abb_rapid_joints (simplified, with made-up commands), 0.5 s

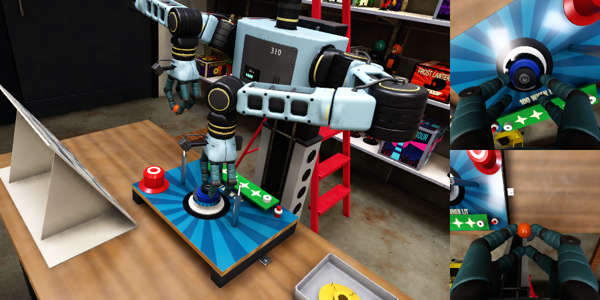R joints 115 37 -99 122 -70 86 -8, 355 -83 201, 0 0 -100, 0 -100 0, 16, tips 19 -17 131, 19 15 130, -19 6 128, -19 -6 128. L joints 96 47 -99 114 -89 84 -49, 426 154 105, 0 0 -100, -43 -90 0, 42, tips 19 29 131, 19 -29 131, -19 -28 131, -19 29 131. Torso joints 716. Base. Camera 850 576 534, -63 -60 -49, -73 68 10
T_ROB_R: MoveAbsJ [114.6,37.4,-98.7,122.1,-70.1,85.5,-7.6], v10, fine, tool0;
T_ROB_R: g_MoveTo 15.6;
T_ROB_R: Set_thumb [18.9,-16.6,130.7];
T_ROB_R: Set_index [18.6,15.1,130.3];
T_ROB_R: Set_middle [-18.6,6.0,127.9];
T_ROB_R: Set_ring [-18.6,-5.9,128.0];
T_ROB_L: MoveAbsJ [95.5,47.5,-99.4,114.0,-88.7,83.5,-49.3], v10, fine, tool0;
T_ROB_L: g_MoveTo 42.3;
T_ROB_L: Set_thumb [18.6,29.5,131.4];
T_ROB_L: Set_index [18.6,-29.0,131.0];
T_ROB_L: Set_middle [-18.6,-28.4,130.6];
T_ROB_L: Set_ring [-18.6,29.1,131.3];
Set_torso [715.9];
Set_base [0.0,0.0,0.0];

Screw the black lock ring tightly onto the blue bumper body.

T_ROB_R: MoveAbsJ [114.5,37.5,-98.8,122.2,-70.3,85.4,-7.6], v10, fine, tool0;
T_ROB_R: g_MoveTo 0.2;
T_ROB_R: Set_thumb [19.3,-7.5,127.3];
T_ROB_R: Set_index [17.6,0.1,124.3];
T_ROB_R: Set_middle [-18.6,-0.9,124.6];
T_ROB_R: Set_ring [-18.6,0.9,124.7];
T_ROB_L: MoveAbsJ [95.7,42.9,-99.7,111.7,-88.5,83.2,24.6], v40, fine, tool0;
T_ROB_L: g_MoveTo 41.9;
T_ROB_L: Set_thumb [18.6,29.4,131.5];
T_ROB_L: Set_index [18.6,-29.6,131.0];
T_ROB_L: Set_middle [-18.6,-28.2,130.5];
T_ROB_L: Set_ring [-18.6,29.1,131.4];
Set_torso [716.8];
Set_base [-0.1,0.1,0.0];
